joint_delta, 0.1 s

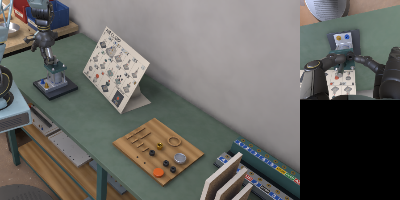R joints -26 17 19 133 -9 31 -37, 392 337 163, -1 0 -100, 1 100 0, 22, tips 0 -23 158, 30 120 162, 0 22 160, -30 119 162. Torso joints 566. Camera -98 -1224 1187, 48 63 -61, 84 -54 10

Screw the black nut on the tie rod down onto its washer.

R534502538502478497342499t500500500i500504496m500499500r500504497
